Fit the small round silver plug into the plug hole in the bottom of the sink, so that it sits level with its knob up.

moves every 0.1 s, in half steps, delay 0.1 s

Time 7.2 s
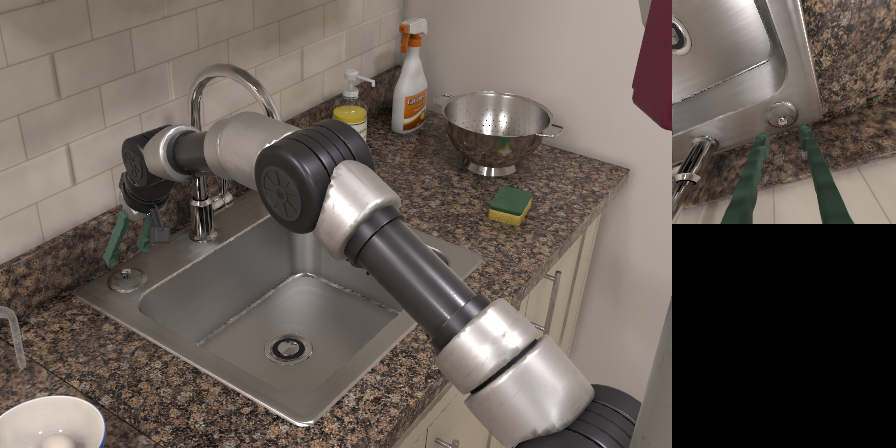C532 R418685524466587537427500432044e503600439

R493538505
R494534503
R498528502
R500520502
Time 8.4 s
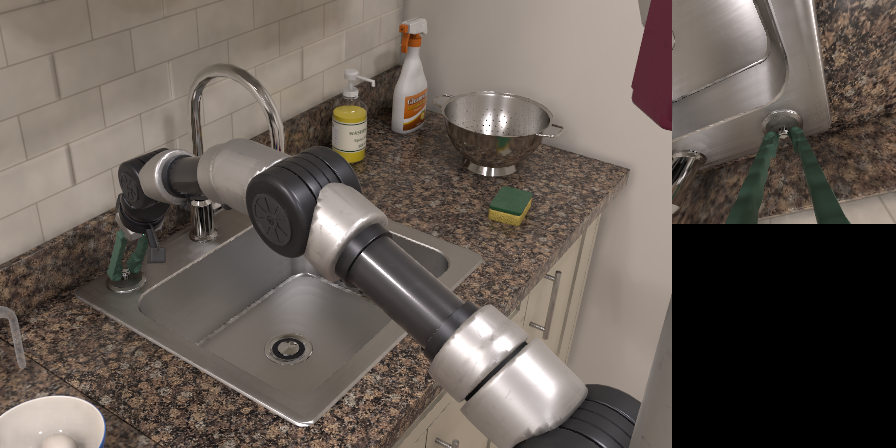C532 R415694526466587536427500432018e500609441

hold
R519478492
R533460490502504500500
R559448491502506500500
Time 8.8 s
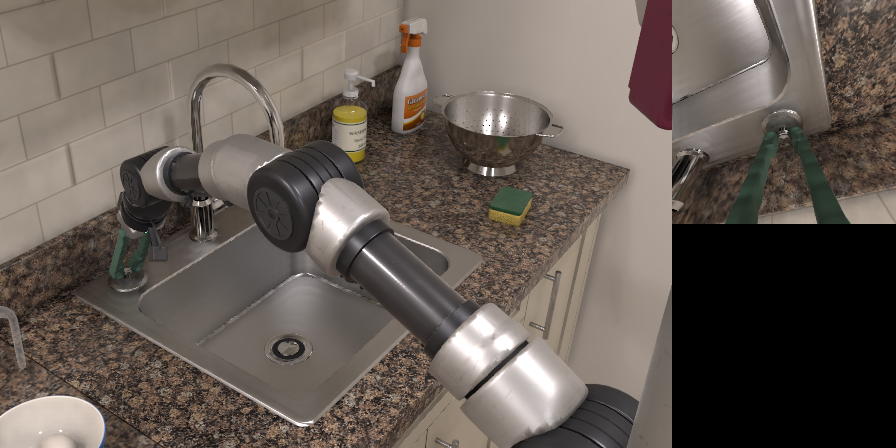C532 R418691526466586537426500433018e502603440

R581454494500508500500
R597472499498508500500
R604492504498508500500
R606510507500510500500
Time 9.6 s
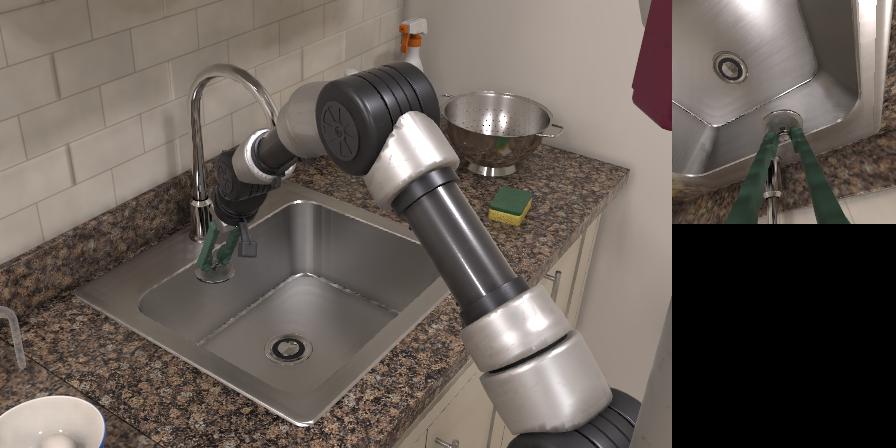C532 R459692528471586541418500442018e522582440

R589554513500510500500
R585560516500508500500
R579568515498508500500
R567572514500508500500
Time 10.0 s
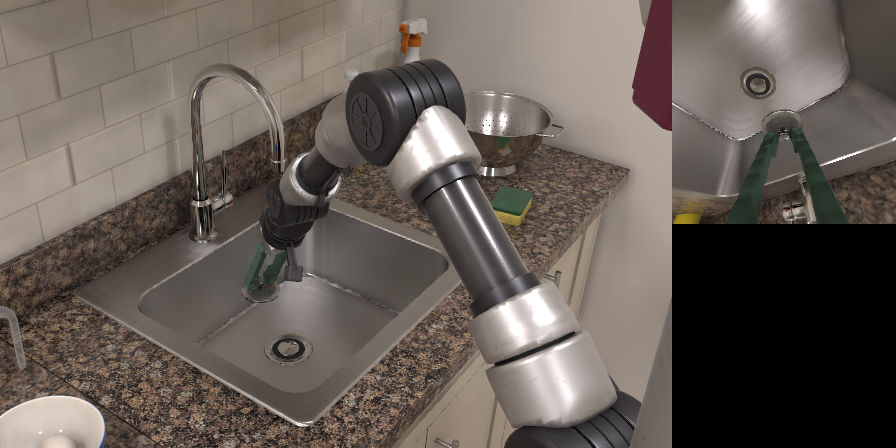C532 R477706531474587543415500448018e529585448

R553570510500508500500
R534556506500506500500
R518540504500504500500
R508520501
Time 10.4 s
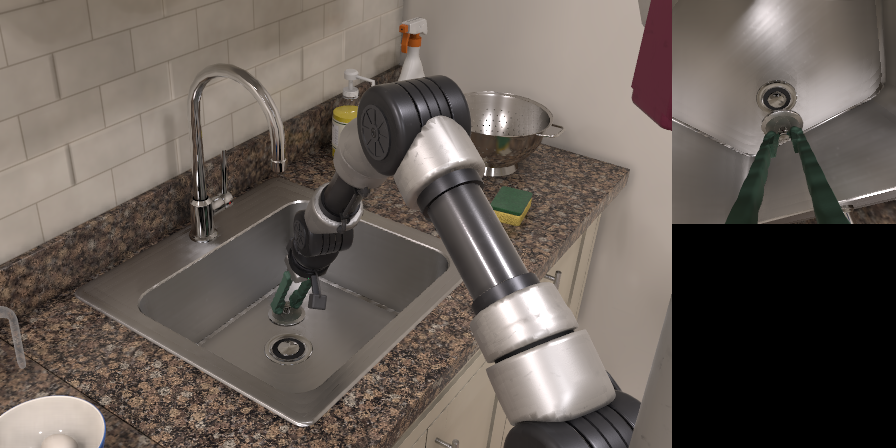C532 R484718533476587544412500452018e531592454

R504504498
hold
hold
R502516500
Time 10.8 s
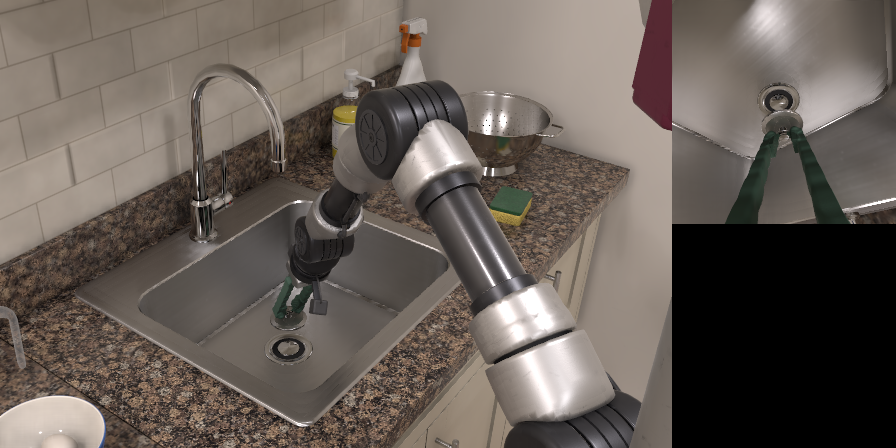C532 R484719533476587544412500452018e530592454

R502536502
R504552504
R503554506
R504550504
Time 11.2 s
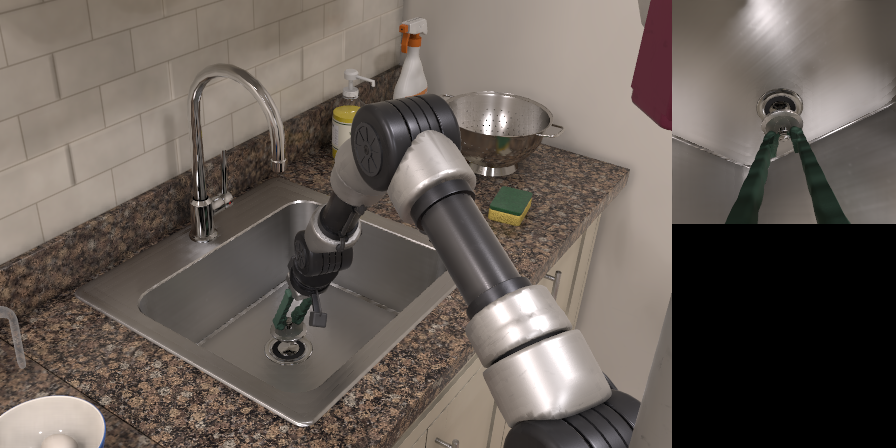C532 R484730535476587544412500452018e529600458

R502542500
R502530498
R504522496
R504516498
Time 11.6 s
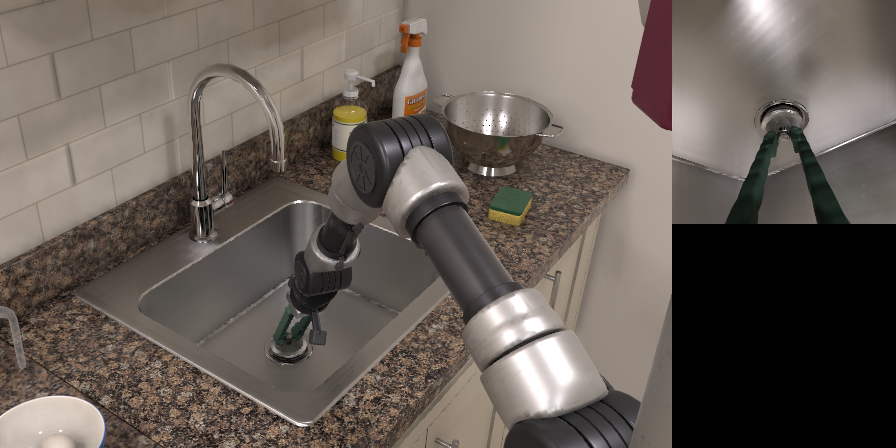C532 R484737535476587544412500452018e528606461

R502514498
R502510498
hold
hold
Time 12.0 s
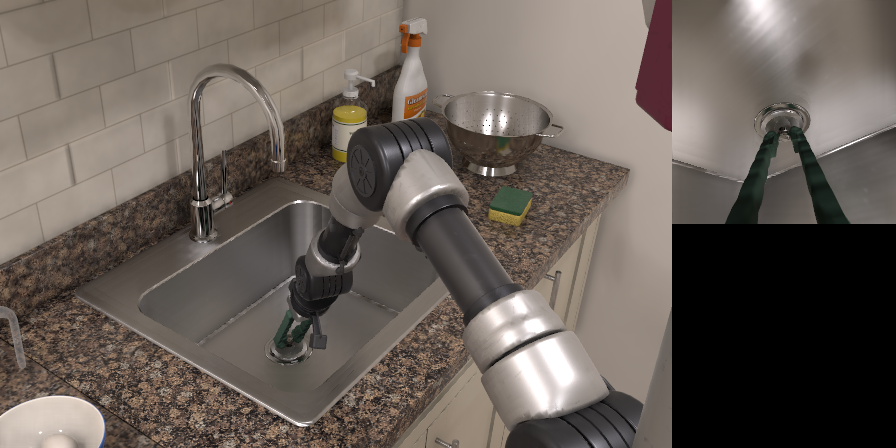C532 R484738535476586544412500452018e528607461

R502504498
R502500498500500500525
R502498498
hold
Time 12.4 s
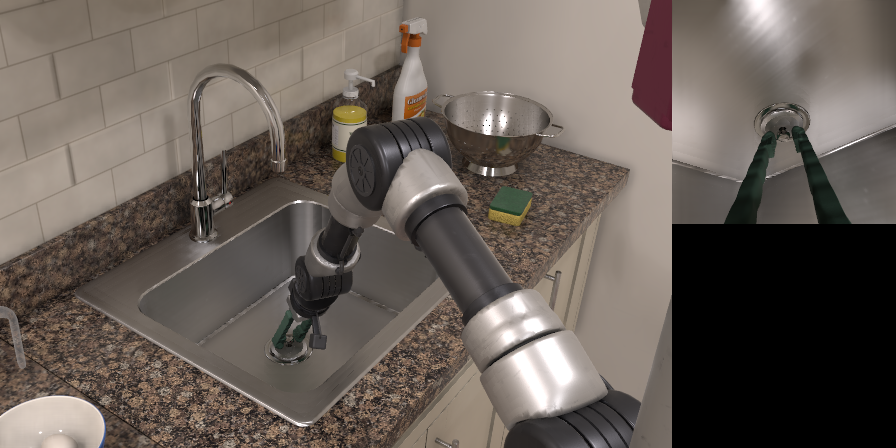C532 R484738535476586544412500452044e528607461

hold
R504494498
R507480495
R507460491
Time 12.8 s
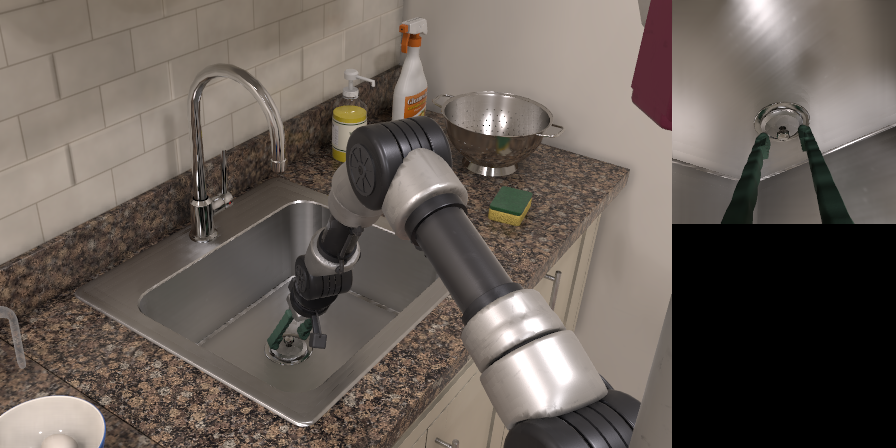C532 R484736535476586544412500452044e528605460

R510438485
R515424478
R519414472
R522414466498502500500
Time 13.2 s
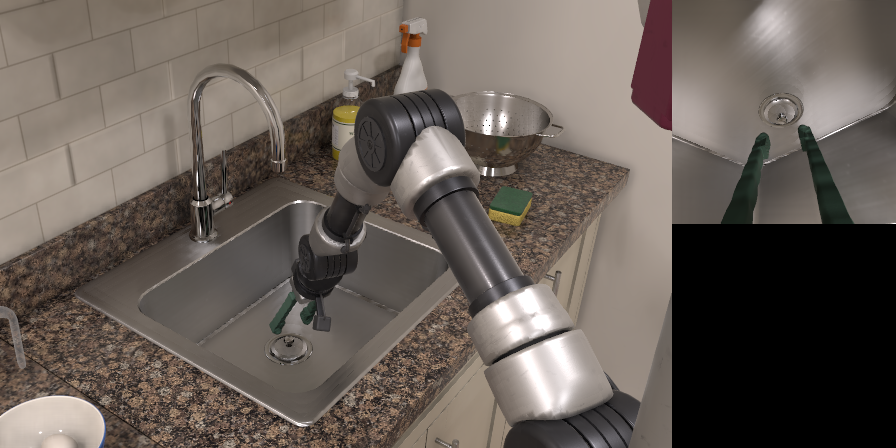C532 R487721530476586545412500452044e532591454

R520424468
R517434472
R515450480
R512466485
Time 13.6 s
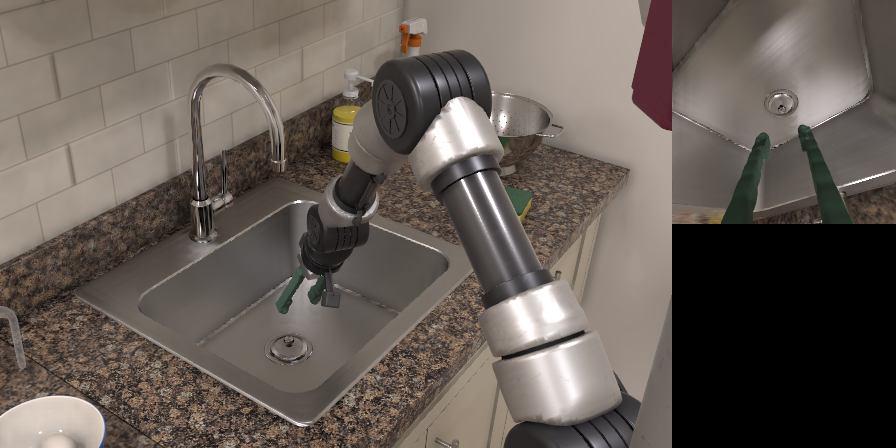C532 R490707524476586544412500453044e535579446

R507484493
hold
hold
hold
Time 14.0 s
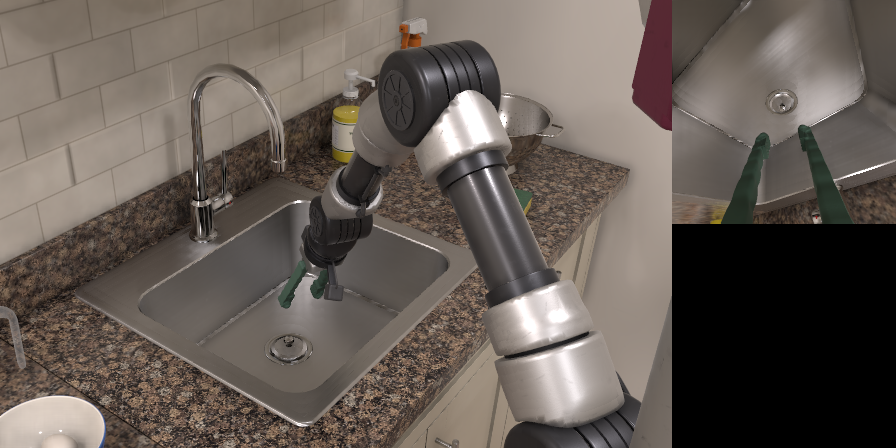C532 R490705524476587544412500453044e536578444

hold
hold
hold
hold
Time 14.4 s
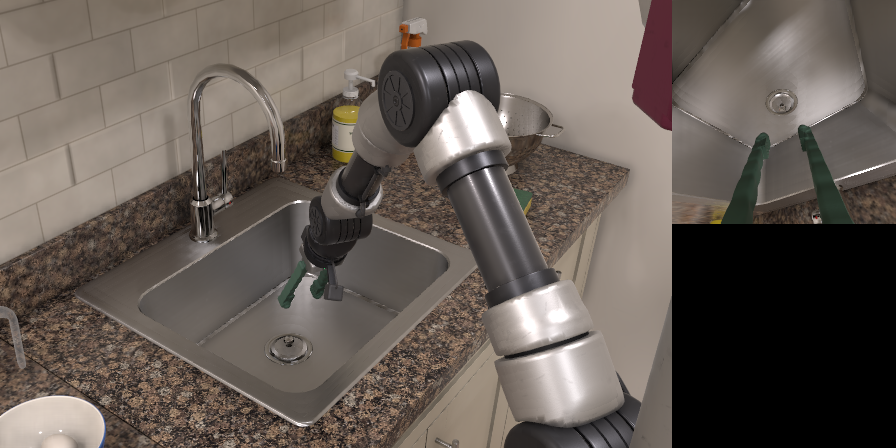C532 R490705524476587544412500453044e536578444

hold
hold
hold
hold
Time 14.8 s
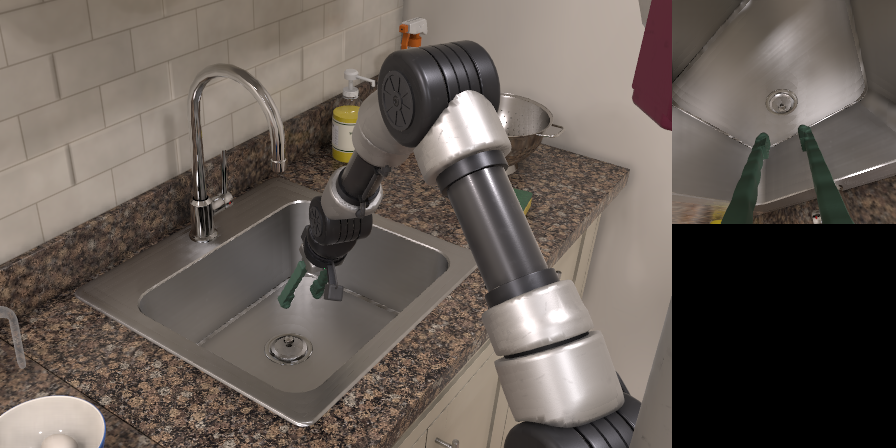C532 R490705524476587544412500453044e536578444

hold
hold
hold
hold
